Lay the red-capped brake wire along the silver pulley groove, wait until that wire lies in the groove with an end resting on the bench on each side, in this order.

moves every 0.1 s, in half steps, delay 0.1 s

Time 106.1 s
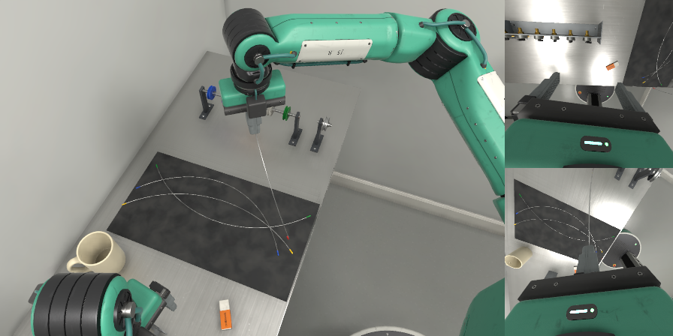C557 R494649371500600500599500513000e585617390 L450651270500600501551500586110e454636185

R573498548500536500500
R574498550500536500500
R572498549499536498500
R564498544501536497500
R558502538502534499500
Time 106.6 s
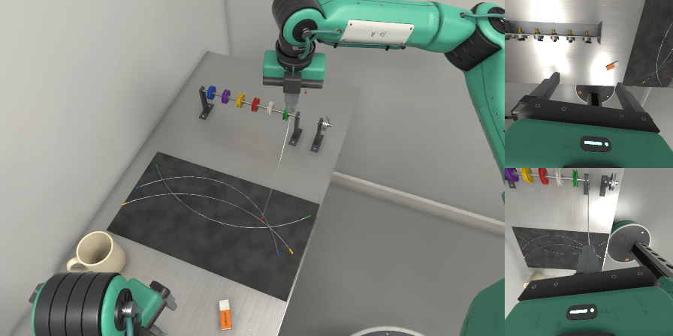C557 R513649384500600500598500479000e603620396 L450650270500600500551500586110e454636185

R554508534500526500500e551510508
R551516533500516500500
R551526533500508500500
R550536531
R541534527
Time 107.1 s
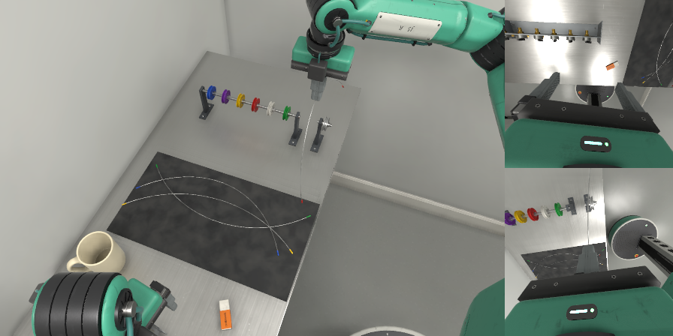C557 R526653393500600500593500462000e615624398 L450651270500600500551500586110e454636186

R529528518
R514514508
R504504500
hold
hold
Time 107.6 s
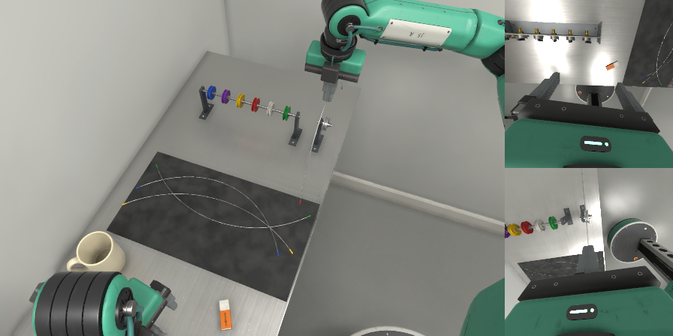C557 R532659398500600500593500462000e622629399 L450651270500600500551500586110e454636186

hold
hold
R500496496
R499496494
hold
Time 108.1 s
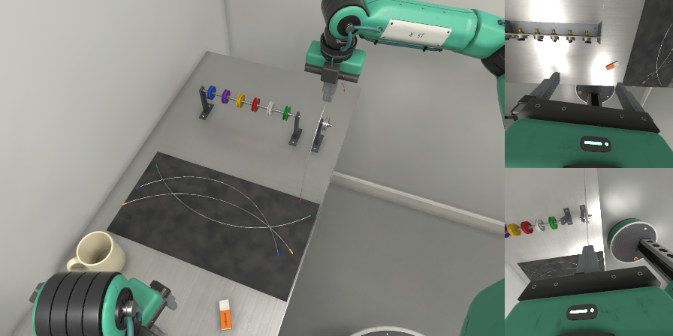C557 R532659397500600500593500462000e622629399 L450651270500600500551500586110e454636186

hold
hold
R503520498500502500500
R504542500
R507558508500504500500
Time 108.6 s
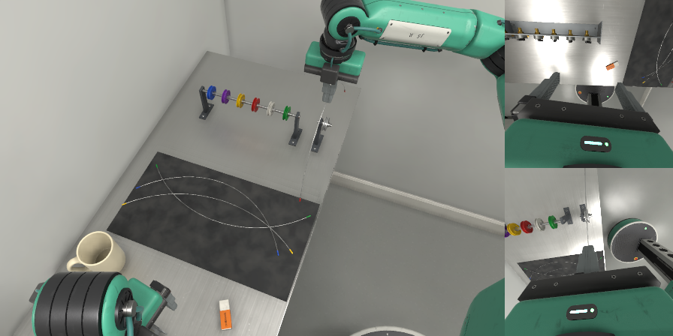C557 R532662397500600500592500462000e623630399 L450651270500600500551500586110e454636186

R511564515
R515558526e517518502
R518546536
R519540542499502503500
R521538541
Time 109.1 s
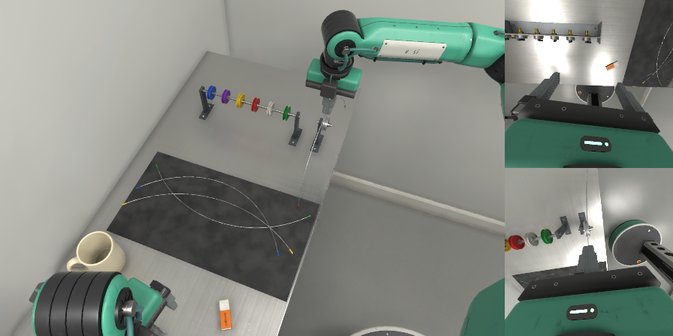C557 R535677404500600500592500460000e629636399 L450651270500600500551500586110e454636186

R518532536
R514526529
R509522520
R507520512
R507518508
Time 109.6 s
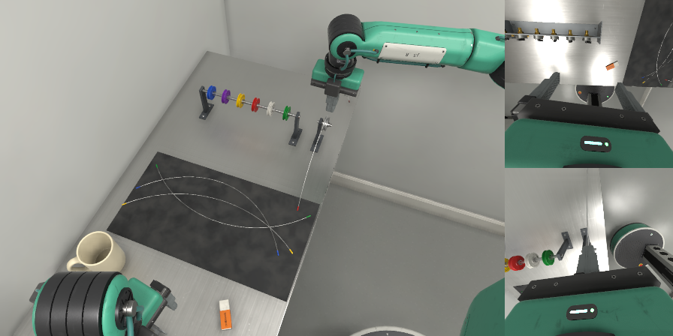C557 R539685412499600499592500460000e632639399 L450651270500600500551500586110e454636186

R506516506
R504514507
R503512505500500500500
R503506501
R502502499
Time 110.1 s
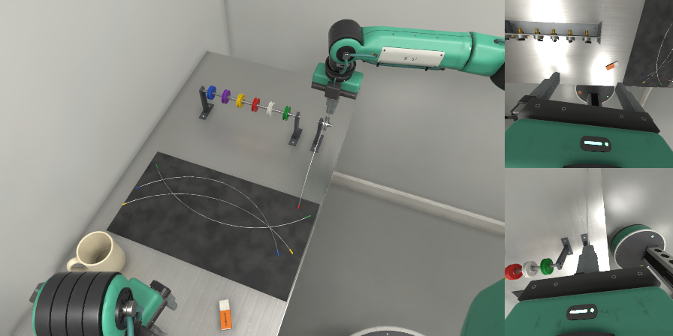C557 R540690415499600499592500460000e633641399 L450651270500600500551500586110e454636186

hold
hold
R501498497500500500516
hold
hold
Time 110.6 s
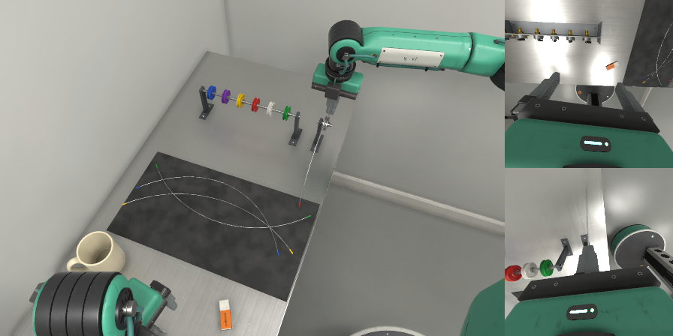C557 R540691415499600499592500460016e633641399 L450651270500600500551500586110e454636186

hold
R501496497500500500508
R501484497
R501464497500500500526
R502450495
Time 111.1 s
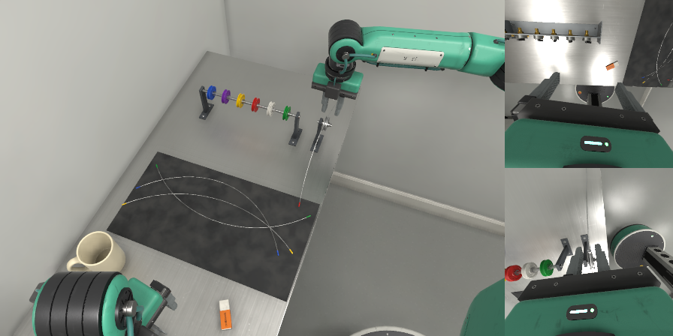C557 R540690415500600499592500460024e633641399 L450651270500600500551500586110e454636186

R501442493e490476499
R498432488e486474499
R493420483502498499500
R494426481
R495438482502500499500
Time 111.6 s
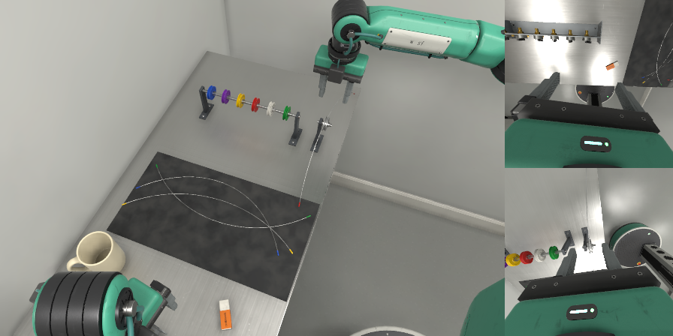C557 R540674413500600499592500460050e631635399 L450651270500600500551500586110e454636186

R498462488
R499482494
hold
hold
hold
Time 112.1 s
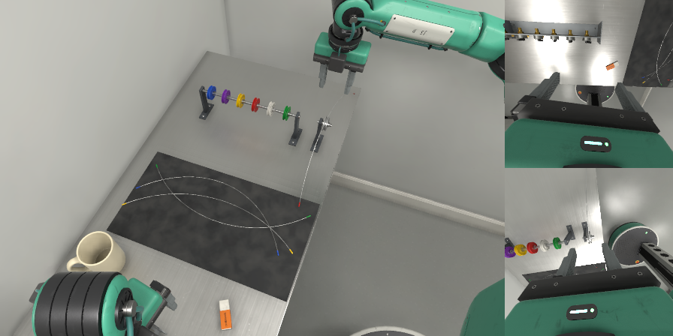C557 R539665411500600499592500460050e628633399 L450651270500600500551500586110e454636186

hold
hold
hold
hold
hold
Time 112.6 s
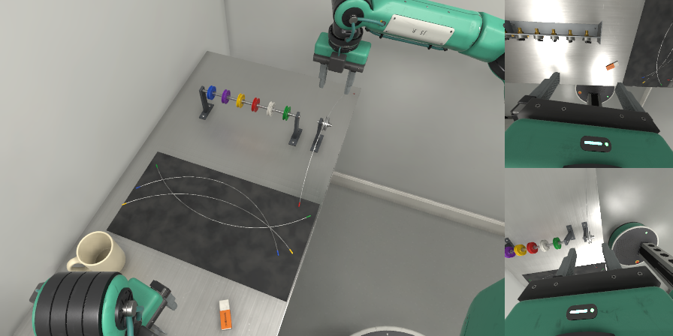C557 R539665411500600499592500460050e628633399 L450651270500600500551500586110e454636186

hold
hold
hold
hold
hold
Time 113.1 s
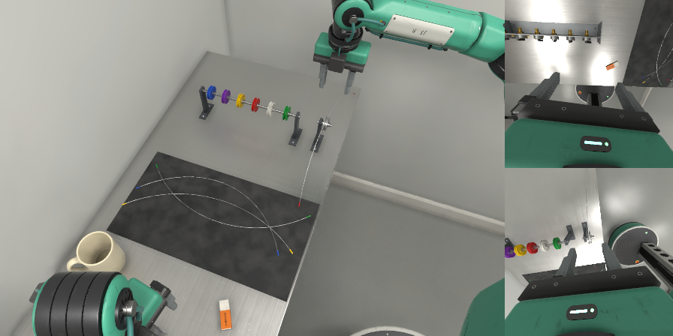C557 R539665411500600499592500460050e628633399 L450651270500600500551500586110e454636186

hold
hold
hold
hold
hold
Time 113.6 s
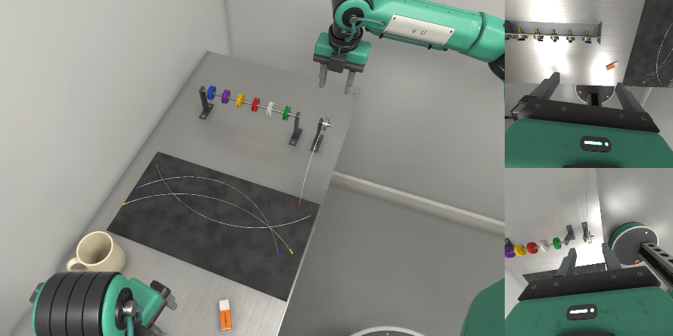C557 R539665411500600499592500460050e628633399 L450651270500600500551500586110e454636186

hold
hold
hold
hold
hold
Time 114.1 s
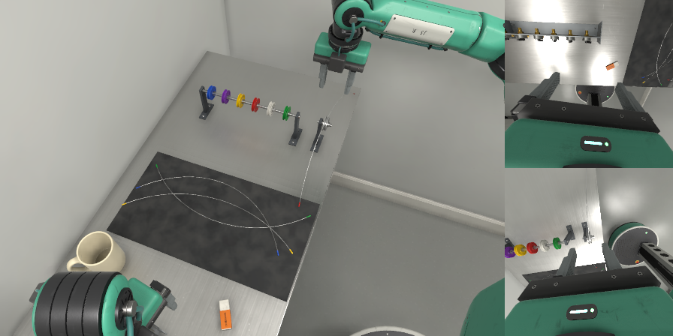C557 R539665411500600499592500460050e628633399 L450651270500600500551500586110e454636186

hold
hold
hold
hold
hold
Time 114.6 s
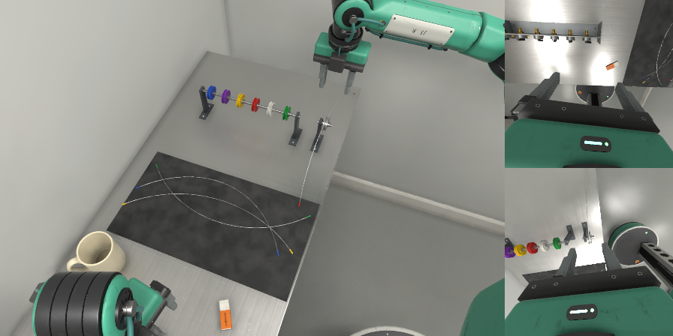C557 R539665411500600499592500460050e628633399 L450651270500600500551500586110e454636186

done
